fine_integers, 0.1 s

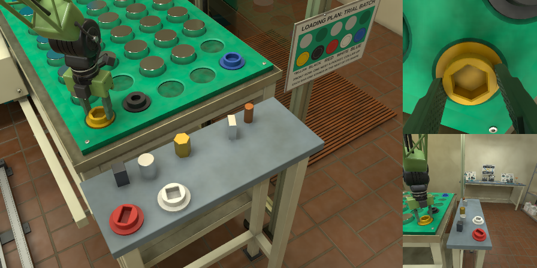R 742 201 49, 0 0 -100, 27 -96 0, 55. Base. Camera 265 -464 755, 57 39 -72, 54 -84 -4
74202,20054,4886,-31127,-4231,-3,5471,0,0,0

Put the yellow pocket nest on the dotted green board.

74205,20052,4786,-31112,-4219,21,7083,5,18,-3
